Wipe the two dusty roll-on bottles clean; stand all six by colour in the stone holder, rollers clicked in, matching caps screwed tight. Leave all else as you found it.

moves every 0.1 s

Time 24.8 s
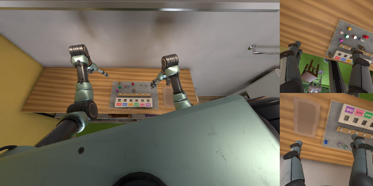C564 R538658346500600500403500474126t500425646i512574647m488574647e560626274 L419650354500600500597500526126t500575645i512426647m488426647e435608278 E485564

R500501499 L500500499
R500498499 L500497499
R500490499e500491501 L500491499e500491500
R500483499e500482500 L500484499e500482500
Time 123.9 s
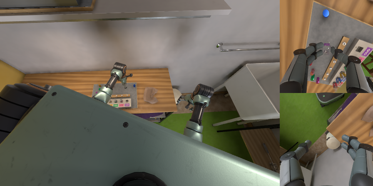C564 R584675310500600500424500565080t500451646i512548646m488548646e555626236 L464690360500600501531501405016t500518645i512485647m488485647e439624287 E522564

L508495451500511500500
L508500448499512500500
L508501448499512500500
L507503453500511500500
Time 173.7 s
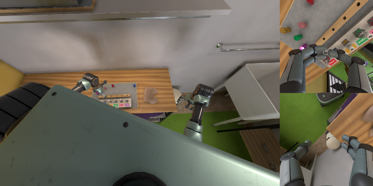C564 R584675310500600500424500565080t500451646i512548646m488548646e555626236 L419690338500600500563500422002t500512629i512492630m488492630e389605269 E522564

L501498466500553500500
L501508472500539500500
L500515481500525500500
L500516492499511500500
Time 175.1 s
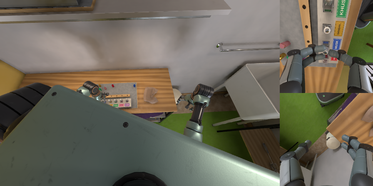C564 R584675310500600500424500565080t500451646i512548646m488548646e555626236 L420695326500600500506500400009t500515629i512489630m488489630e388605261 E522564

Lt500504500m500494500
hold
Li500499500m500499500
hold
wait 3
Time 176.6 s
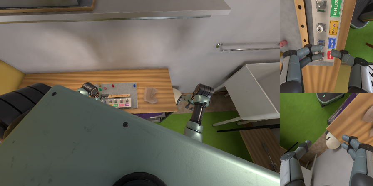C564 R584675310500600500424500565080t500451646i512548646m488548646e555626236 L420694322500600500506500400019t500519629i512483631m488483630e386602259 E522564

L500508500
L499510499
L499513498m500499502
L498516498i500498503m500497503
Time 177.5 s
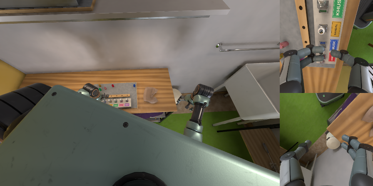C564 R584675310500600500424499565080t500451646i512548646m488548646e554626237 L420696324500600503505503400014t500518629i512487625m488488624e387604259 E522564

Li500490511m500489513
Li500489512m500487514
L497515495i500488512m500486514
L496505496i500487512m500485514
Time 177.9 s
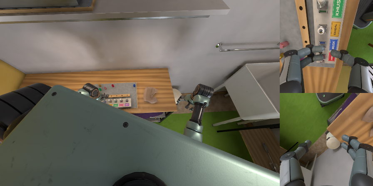C564 R584675310500600500424499565080t500451646i512548646m488548646e554626237 L420695324500600503505503400015t500518629i512486628m488486627e387604259 E522564

L496493498497497500500i500487511m500485513
L493485505498485500500
L490480513498470499500
L488484518499458499500i500504496m500505495
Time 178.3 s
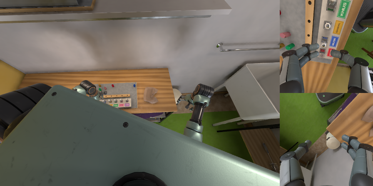C564 R584675310500600500424500565080t500451646i512548646m488548646e555626236 L418690324500600501520501402028t500518629i512474638m488473640e381596263 E522564

L487494520499451500500i500508493m500510492
L486499522500448500500i500508493m500510492
L485501523500447500500
L485503523500446500500i500503498m500502498
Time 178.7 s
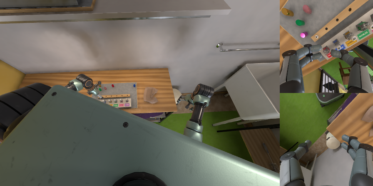C564 R584675310500600500424500565080t500451646i512548646m488548646e555626236 L411687334500600500585500448020t500519629i512482632m488482632e380594270 E522564

L486507521500448500500
L489521516500461500500
L494535509500477500500
L498537503501490501500
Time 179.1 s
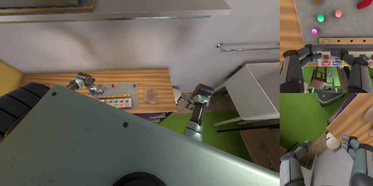C564 R584675310500600500424500565080t500451646i512548646m488548646e555626236 L407695342501600499600499503018t500518629i512483631m488483631e388603273 E522564

L500529500501497501500
L501515499
L501506499
hold
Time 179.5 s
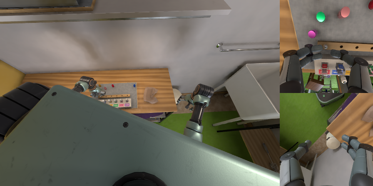C564 R584675310500600500424500565080t500451646i512548646m488548646e555626236 L407703342500600500600500506018t500518629i512483631m488483631e393608272 E522564

hold
hold
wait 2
L500507499
L500513499
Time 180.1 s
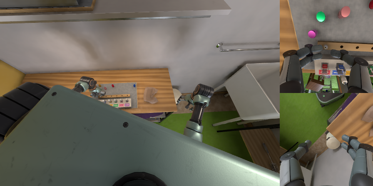C564 R584675310500600500424500565080t500451646i512548646m488548646e555626236 L407704342500600500600500505018t500518629i512483631m488483631e394609272 E522564

L500515499
L500514500
L500511500
L501508499
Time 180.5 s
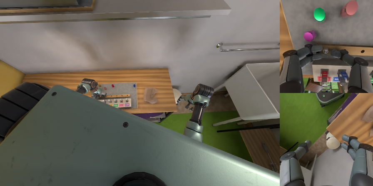C564 R584675310500600500424500565080t500451646i512548646m488548646e555626236 L407709342500600500600500506018t500518629i512483631m488483631e398612273 E522564

L500504499
L500502499
hold
hold
Lt500496500i500505500m500505500
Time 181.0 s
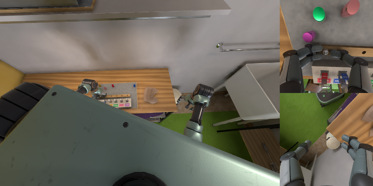C564 R584675310500600500424500565080t500451646i512548646m488548646e555626236 L407710342500600500600500506018t500518629i512483631m488483631e399612273 E522564

hold
Li500505500m500505500
Lt500496500i500505500m500505500
Li500505500m500505500
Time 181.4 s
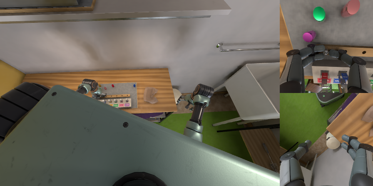C564 R584675310500600500424500565080t500451646i512548646m488548646e555626236 L407710342500600500600500506009t500514629i512488631m488488631e399612273 E522564

Lt500497500i500505500m500505500
Lt500496500i500505500m500505500
Lt500501500i500501500m500503500
Lt500499499i500501499m500501499
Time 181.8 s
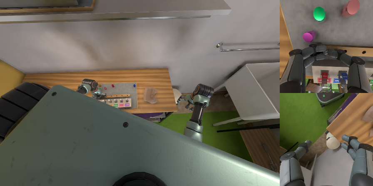C564 R584675310500600500424500565080t500451646i512548646m488548646e555626236 L407710342500600500600500506004t500513630i512492631m488492631e399612273 E522564

Lt500499498i500501498m500501498
Lt500496498i500503498m500503498
hold
Lt500497499
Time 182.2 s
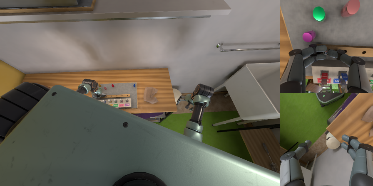C564 R584675310500600500424500565080t500451646i512548646m488548646e555626236 L407710342500600500600500506002t500512629i512493630m488492630e399612273 E522564

Lm500502499
hold
L500497499
L500490499
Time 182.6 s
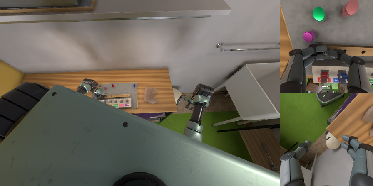C564 R584675310500600500424500565080t500451646i512548646m488548646e555626236 L407709342500600500600500506002t500512629i512493630m488493630e398612273 E522564

L500480499500507500500
L500470500500519500500
L500467499500532500500
L500469497500545500500
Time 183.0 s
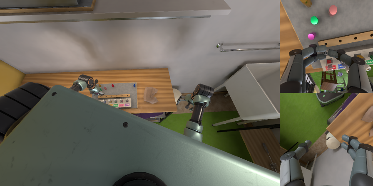C564 R584675310500600500424500565080t500451646i512548646m488548646e555626236 L407696342500600500596500471002t500512629i512493630m488493630e390605272 E522564

L500475492500553500500
L500482484500554500500
L501489475500554500500
L501495466500555500500
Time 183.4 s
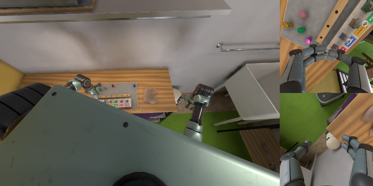C564 R584675310500600500424500565080t500451646i512548646m488548646e555626236 L407689334500600501546501411002t500512629i512493630m488493630e380594270 E522564

L501503468499546500500
L501511476499533500500
L500516488500518500500
L500515496
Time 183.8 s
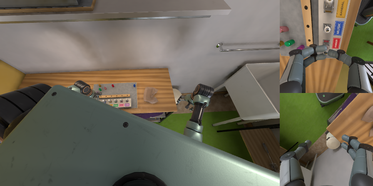C564 R584675310500600500424500565080t500451646i512548646m488548646e555626236 L407694325500600500505500400002t500512629i512493630m488493630e378592265 E522564

L500510499
L500505500
L500502499
hold
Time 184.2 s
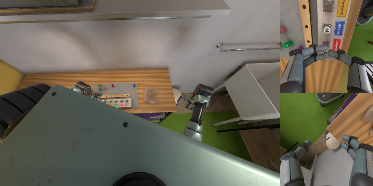C564 R584675310500600500424500565080t500451646i512548646m488548646e555626236 L407695325500600500506500400002t500512629i512493630m488493630e380595264 E522564

hold
hold
Lt500500499i500499500m500499500
Lt500503500i500494500m500494500
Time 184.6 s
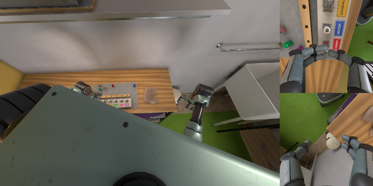C564 R584675310500600500424500565080t500451646i512548646m488548646e555626236 L407695325500600500506500400003t500512629i512492630m488492630e380595264 E522564

Lt500506500i500491500m500491500
Li500491500m500491500
Li500492500m500493500
Li500497500m500497500
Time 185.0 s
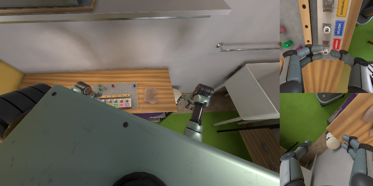C564 R584675310500600500424500565080t500451646i512548646m488548646e555626236 L407695325500600500506500400018t500517629i512483630m488483630e380595264 E522564

hold
Lm500501500
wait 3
L500499500
L500495500
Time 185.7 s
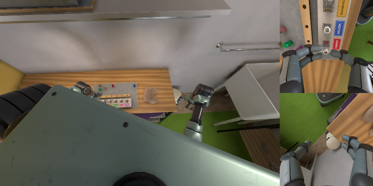C564 R584675310500600500424500565080t500451646i512548646m488548646e555626236 L407695325500600500506500400018t500518629i512482630m488483630e380595264 E522564

L500492498
L501494492
L502498487
L501503489
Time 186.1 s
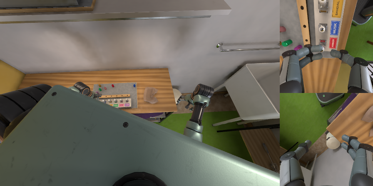C564 R584675310500600500424500565080t500451646i512548646m488548646e555626236 L407693322500600500506500400018t500518629i512482630m488483630e377590264 E522564

L500505495
L500507499
L500509500
L499510499i500500501
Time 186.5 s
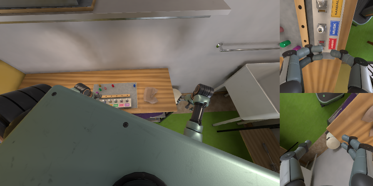C564 R584675310500600500424500565080t500451646i512548646m488548646e555626236 L407695322500600501506501400016t500518629i512484628m488485628e378592263 E522564

L498513498m500498502
L498516498i500498504m500497504
L497517497i500497505m500495505
L497516496i500495507m500493508
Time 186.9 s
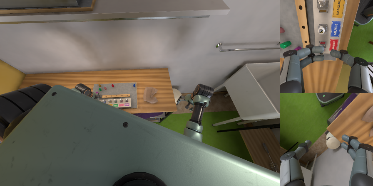C564 R583676310499600500424499565080t500451646i512548646m488548646e554626237 L407696324500600502505502400013t500518629i512487625m488488624e379594263 E522564

Li500493509m500491510
Li500492510m500490511
Li500491511m500489512
Li500490512m500487513
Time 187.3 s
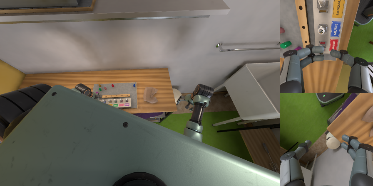C564 R583675310499600500424499565080t500451646i512548646m488548646e554626237 L407696324500600503505503400013t500518629i512487625m488488625e379594263 E522564

Li500489513m500486514
L496515496i500488513m500485514
L495506496i500487513m500484514
L496495498497497500500i500487512m500483514
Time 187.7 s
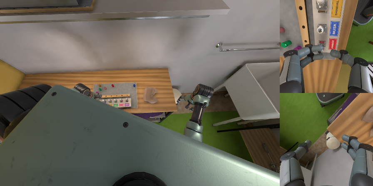C564 R583675310499600500424499565080t500451646i512548646m488548646e554626237 L407694323500600503505503400016t500518629i512484631m488485630e377592264 E522564

L497486504497488499500m500484510
L500480512498476499500i500493504
L503483518499463500500i500503497m500502497
L504492521499454500500i500508492m500510492
